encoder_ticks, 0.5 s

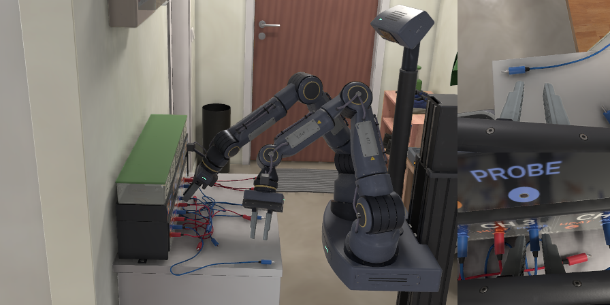R joints -38 47 -21 83 -33 31 47, 631 -28 47, 57 -1 -82, -2 -100 0, 20. L joints -76 55 -85 115 2 47 76, 405 255 64, 12 56 -82, 98 -20 0, 25. Torso joints 347. Base. Camera 471 1699 858, 1 -93 -36, -100 -2 1
1619,2582,1813,2989,1673,2399,2580,20,1179,2675,1079,3356,2065,2584,2917,25,347,0,0,2048

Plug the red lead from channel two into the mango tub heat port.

1639,2526,1854,3026,1672,2397,2506,20,1219,2679,1103,3305,2075,2604,2913,25,347,0,0,2048
